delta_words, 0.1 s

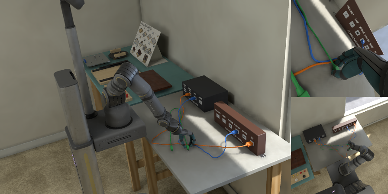R 93 1067 1463, 3 99 -10, 95 0 30, 19, tips 13 24 105, 20 55 105, 5 55 105. Base. Camera 1080, -5 46 89, 99 12 0

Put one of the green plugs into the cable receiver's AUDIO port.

R right 0 tipaway 0 close 9t500505500i500496500m500496500 B500500500
